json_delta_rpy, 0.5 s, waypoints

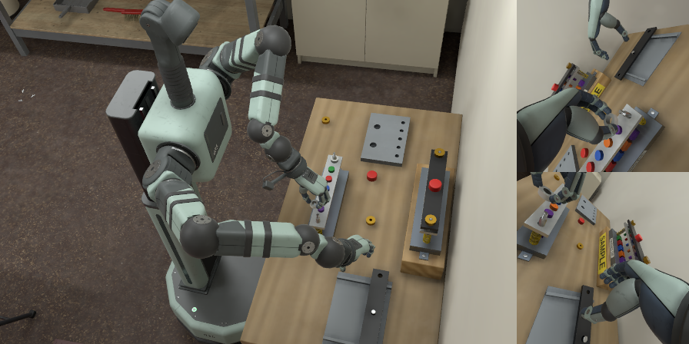R 557 -245 156, 0 0 -100, 50 87 0, 58, tips 13 4 105, 17 74 105, 3 75 106, -10 75 102. L 425 -101 165, -1 0 -100, -99 15 1, 17, tips 12 -23 104, 20 -53 105, 5 -53 105, -8 -36 47. Base. Camera 685 -955 1461, -27 56 -78, 95 28 -13

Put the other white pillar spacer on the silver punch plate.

{"right": {"position": {"x": 0.0, "y": 0.4, "z": 0.0}, "rotation": {"roll": -0.2, "pitch": 0.0, "yaw": -0.3}, "grip": 0.73, "thumb": {"thumb_x": 0.1, "thumb_y": 0.1, "thumb_z": 0.0}, "index": {"index_x": 0.0, "index_y": 0.2, "index_z": 0.0}, "middle": {"middle_x": 0.0, "middle_y": 0.2, "middle_z": 0.0}, "ring": {"ring_x": 0.0, "ring_y": 0.2, "ring_z": 0.0}}, "left": {"position": {"x": 9.1, "y": -16.8, "z": -5.8}, "rotation": {"roll": -0.1, "pitch": -0.7, "yaw": -6.3}, "grip": 0.03, "thumb": {"thumb_x": 0.0, "thumb_y": -7.0, "thumb_z": -1.0}, "index": {"index_x": -0.3, "index_y": 3.8, "index_z": -1.1}, "middle": {"middle_x": -0.6, "middle_y": 4.7, "middle_z": -2.0}, "ring": {"ring_x": 0.1, "ring_y": 0.7, "ring_z": 0.5}}, "base": {"forward": 0.5, "left": -0.4, "turn_left": 0.0}}
